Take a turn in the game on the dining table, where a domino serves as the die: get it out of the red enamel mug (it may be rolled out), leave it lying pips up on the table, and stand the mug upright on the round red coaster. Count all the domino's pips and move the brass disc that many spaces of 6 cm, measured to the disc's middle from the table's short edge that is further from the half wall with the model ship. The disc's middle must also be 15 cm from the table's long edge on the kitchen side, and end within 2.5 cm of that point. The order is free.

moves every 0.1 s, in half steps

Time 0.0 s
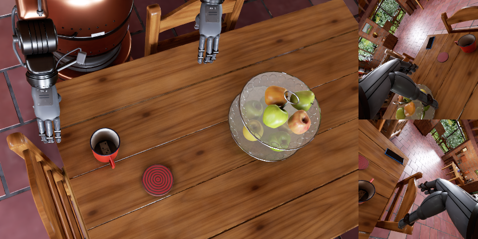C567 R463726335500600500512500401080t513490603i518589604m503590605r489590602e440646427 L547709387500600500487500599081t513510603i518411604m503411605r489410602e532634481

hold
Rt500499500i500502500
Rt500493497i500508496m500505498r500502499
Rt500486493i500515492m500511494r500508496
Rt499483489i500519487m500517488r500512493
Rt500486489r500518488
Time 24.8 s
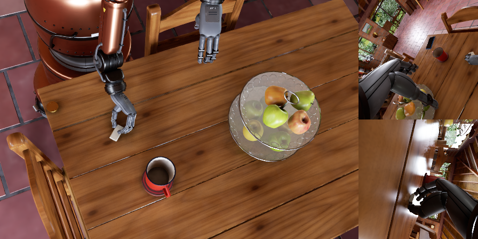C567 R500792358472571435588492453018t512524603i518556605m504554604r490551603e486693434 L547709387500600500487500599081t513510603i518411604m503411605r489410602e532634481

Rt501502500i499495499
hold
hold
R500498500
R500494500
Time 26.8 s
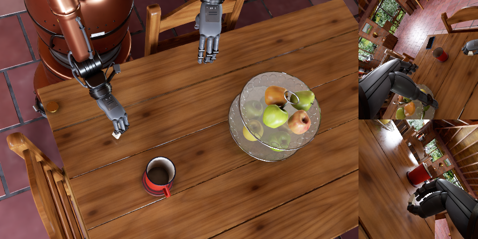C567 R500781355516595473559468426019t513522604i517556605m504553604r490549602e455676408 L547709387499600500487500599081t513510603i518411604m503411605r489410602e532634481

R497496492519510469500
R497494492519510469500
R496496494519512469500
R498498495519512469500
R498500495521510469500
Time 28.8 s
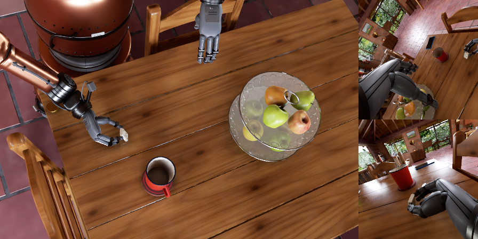C567 R501785351593536499498501400019t512522604i517556605m504553604r490549602e409714391 L547709387500600500487499599081t513510603i518411604m503411605r489410602e532634481

R500510500
R500508500501502498500t500503499i500497499
R496502500t500501500i500499500
R489500500t500499500i500501500m500501500r500501500
R480496501t500496500i500503500m500504500r500504500
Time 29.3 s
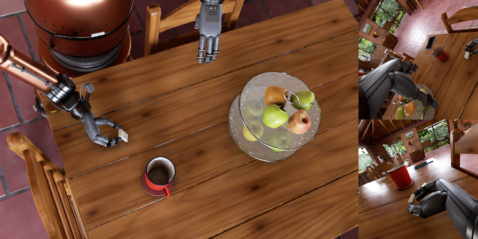C567 R499786351594534498497502400021t512521604i517557606m504553604r490550602e408716391 L547709387499600500487499599081t513510603i518411604m503411605r489410602e532634481

R474494500t500495500i500505500m500506500r500506500
R471494502t500485500i500515500m500514501r500519500
R471496502t500488501m500515501
R478496500
R485496500t501497500r500507499
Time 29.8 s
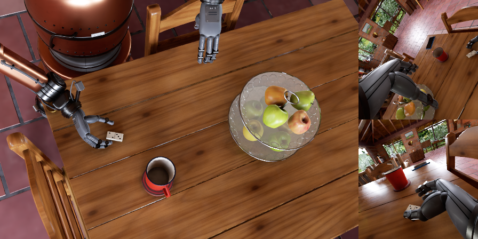C567 R493785351594534498497502400051t512507605i517572606m504570605r489569603e402714391 L547709387500600500487499599081t513510603i518411604m503411605r489410602e532634481

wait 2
Rr500501500
hold
R500498500
R500492500
R497484501502498501500
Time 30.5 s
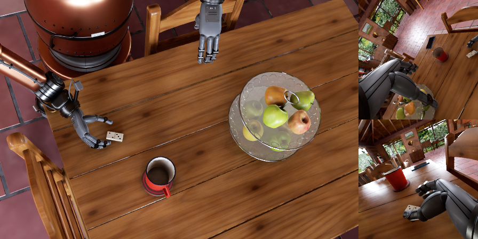C567 R492784351594534498497502400052t513507604i517572605m504571605r489572602e401713392 L547709387500600500487499599081t513510603i518411604m503411605r489410602e532634481

R494476504500494506500
R486472507496492511500t500497500i500503500m500503500r500503500
R478476511491488516500
R471482514489484522500i500502500m500503500
R465488516489482528500
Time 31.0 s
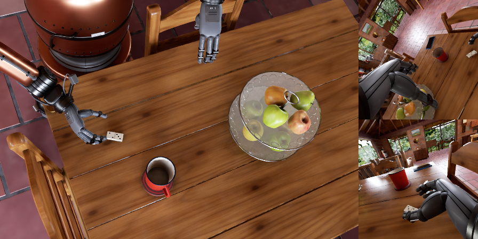C567 R488779353590543503505499400057t513505605i518574606m504574605r489575602e399702392 L547709387499600500487499599081t513510603i518411604m503411605r489410602e532634481

R463494518488482530500
R463498518486480529500
R463500518486480531500
R462500519486480531500
R465500518486480529500
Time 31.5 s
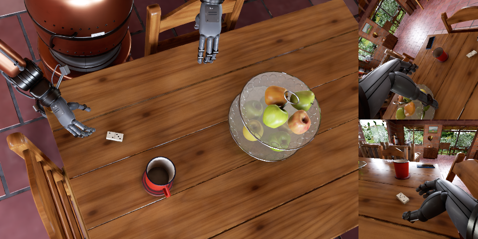C567 R478779358573567511523491403058t513504604i518574606m504575605r489575602e398689395 L547709387500600500487499599081t513510603i518411604m503411605r489410602e532634481

R465502518488480530500
R462504519488480530500
R464504520486480529500
R464506520486480531500
R465506518486480531500
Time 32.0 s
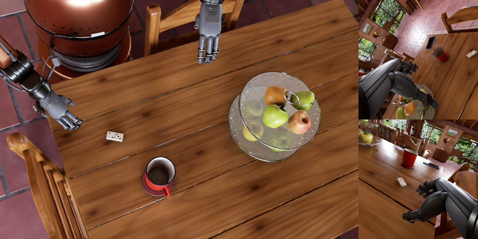C567 R466781363547587513546488412058t513504604i518574606m504575605r489575602e401678398 L547709387500600500487499599081t513510603i518411604m503411605r489410602e532634481

R464508520488480530500
R464508520486480529500
R464508520486480529500
R464510520486480531500
R466512521488482530500
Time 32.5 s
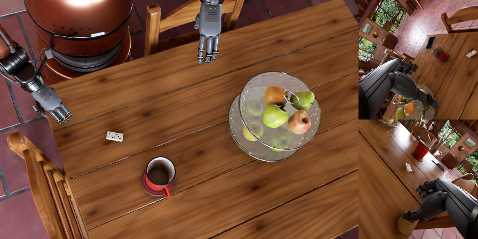C567 R455784369519598507564493423058t513504604i518574606m504575605r489575602e408670401 L547709387500600500487499599081t513510603i518411604m503411605r489410602e532634481

R469512518489484528500
R473510515489486523500
R480508512491488516500
R488504508496492509500
R494502504
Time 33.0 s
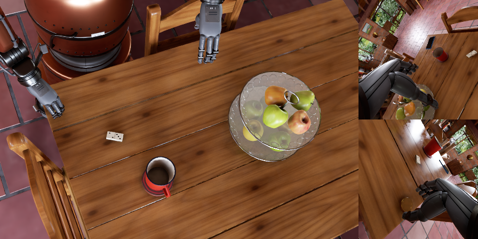C567 R449786372501600501573500432058t513504604i518574606m504575605r489575602e416667402 L547709387500600500487499599081t513510603i518411604m503411605r489410602e532634481

R499500502499500502500
R500500500
hold
Rt500501500r500499500
R500504500i500499500m500499500
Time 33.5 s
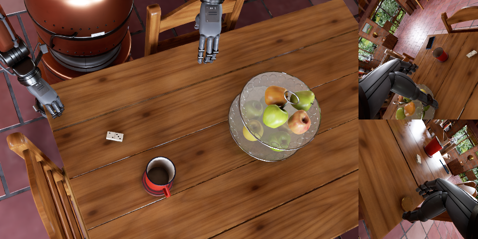C567 R448787372500600500573500432057t513504604i518574606m504575605r489575602e417667402 L547709387500600500487500599081t513510603i518411604m503411605r489410602e532634481

R500508500
R501512498
R501512498
R502512501500498500500
R502510501
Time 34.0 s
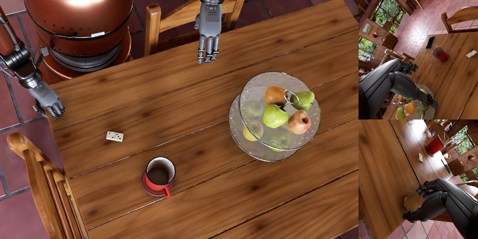C567 R449790372500600500573500432056t513505604i518574606m504574605r489574602e417669401 L547709387500600500487499599081t513510603i518411604m503411605r489410602e532634481

R500510500
R500510500
R500512500
R500512500e515510495
R500510500e512508496
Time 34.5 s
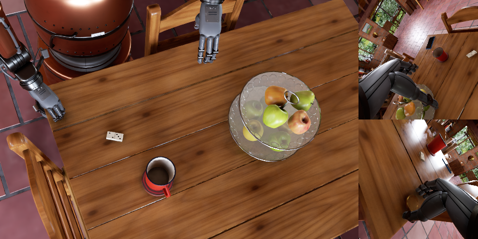C567 R449793372500600500574500432056t513505604i518574606m504573605r489574602e419672399 L547709387500600500487500599081t513510603i518411604m503411605r489410602e532634481

R500498500e500502500
R499498502e496498500
Re498500499
hold
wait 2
Rt500504500i500497500m500496500r500496500
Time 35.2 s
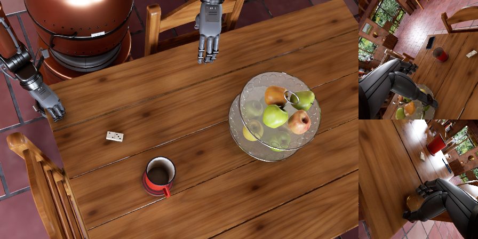C567 R449792372500600500574500432056t513505604i517573606m504574605r489574602e419672399 L547709387500600500487499599081t513510603i518411604m503411605r489410602e532634481

Rt500512500i500489500m500488500r500488500
R499498502t500512500i500489500m500488500r500488500
Rt500511500i500489500m500488500r500488500
Rt500509500i500494500m500495500r500495500
Rt500499500i500499500m500499500r500494500
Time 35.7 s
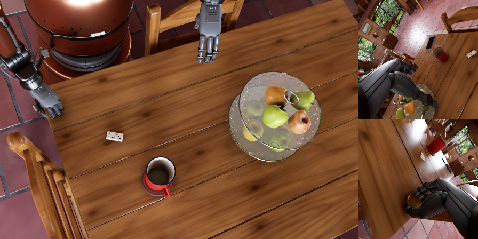C567 R449792372500600500574500432033t513516605i517562606m504561606r489560602e419672399 L547709387500600500487499599081t513510603i518411604m503411605r489410602e532634481

Rt500504499i500497499m500499499
Rt500510498i500494499m500497499
Rt501515497i500492498m500496499
Rm500496499
Rt501515497i500490498m500494499r500498500
Rt501514497
hold
Ri499490498m500494498
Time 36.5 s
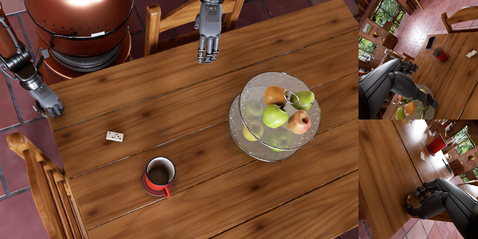C567 R449792372500600500574500432031t513517604i518561605m503560606r489554602e419672399 L547709387500600500487500599081t513510603i518411604m503411605r489410602e532634481

hold
hold
R502494501
R506486500
R514476503
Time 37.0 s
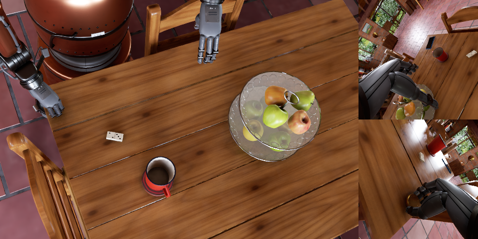C567 R449791372500600500574500432030t513517605i518560605m503560605r489554602e419671400 L547709387500600500487499599081t513510603i518411604m503411605r489410602e532634481

R522468504
R540466507
R560470511
R580480515
R594490518
